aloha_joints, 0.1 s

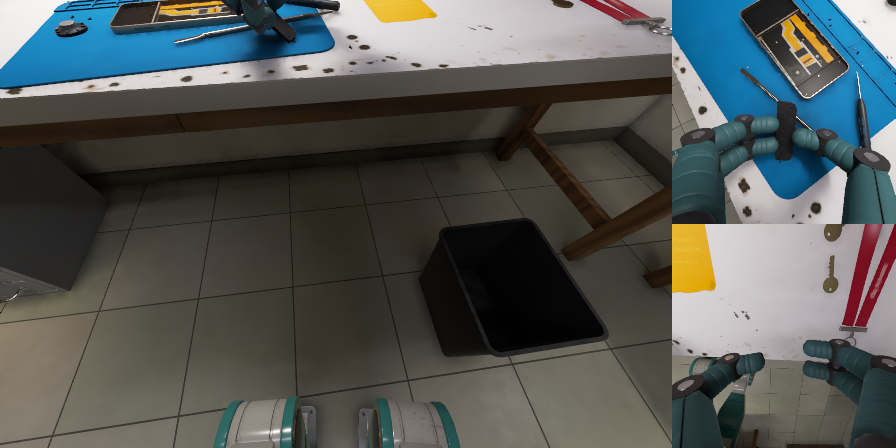R joints 84 67 -41 112 -96 105 -44, 488 -232 838, 1 -2 -100, 25 -97 3, 35, tips 0 -27 129, 12 26 130, -12 26 130. L joints 120 33 -95 101 -99 99 70, 473 72 771, 19 47 -86, 91 -41 -2, 12, tips 0 17 129, 12 -13 131, -12 -13 131. Torso joints 359. Base. Head 0 57. Camera 162 0 866, 54 0 -84, 0 -100 0
[2.088, 0.576, -1.652, 1.762, -1.729, 1.731, 1.215, 0.10, 0.000, 0.017, 0.129, 0.012, -0.013, 0.131, -0.012, -0.013, 0.131, 1.459, 1.176, -0.709, 1.952, -1.677, 1.834, -0.774, 0.28, 0.000, -0.027, 0.129, 0.012, 0.026, 0.130, -0.012, 0.026, 0.130, 0.359, 0.000, 0.000, 0.000, -0.001, 1.000]

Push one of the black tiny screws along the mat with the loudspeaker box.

[2.089, 0.565, -1.649, 1.758, -1.726, 1.734, 1.222, 0.08, 0.000, 0.015, 0.129, 0.012, -0.012, 0.130, -0.012, -0.012, 0.130, 1.459, 1.176, -0.709, 1.952, -1.677, 1.834, -0.774, 0.28, 0.000, -0.027, 0.129, 0.012, 0.026, 0.130, -0.012, 0.026, 0.130, 0.359, 0.000, 0.000, 0.000, -0.001, 0.999]
